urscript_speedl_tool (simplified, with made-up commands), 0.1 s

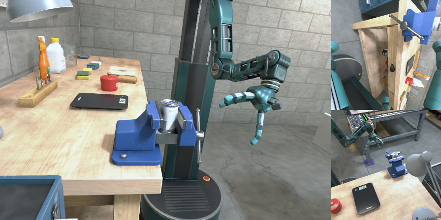R 253 263 675, -76 64 -11, -62 -65 44, 148, tips 0 -109 135, 95 55 137, -94 54 138. Camera 1212, 4 36 93, 99 -11 0

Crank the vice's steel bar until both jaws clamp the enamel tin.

halt
